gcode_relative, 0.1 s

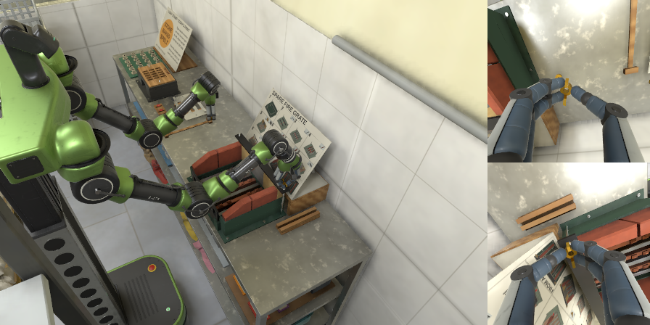R 724 -250 203, -5 1 -100, -95 29 5, 7, tips 0 -12 144, 12 12 145, -12 13 146. L 649 288 197, -2 -5 -100, 32 95 -5, 8, tips 0 12 143, 12 -14 145, -12 -13 145. Base. Camera 130 -973 1247, 34 61 -71, 88 -48 1

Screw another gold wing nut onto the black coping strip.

T1 G91 G1 X0.0 Y0.0 Z0.0 A0.0 B0.0 C0.0 S0.0
T2 G91 G1 X11.0 Y-22.4 Z3.3 A0.0 B0.1 C1.9 S0.0
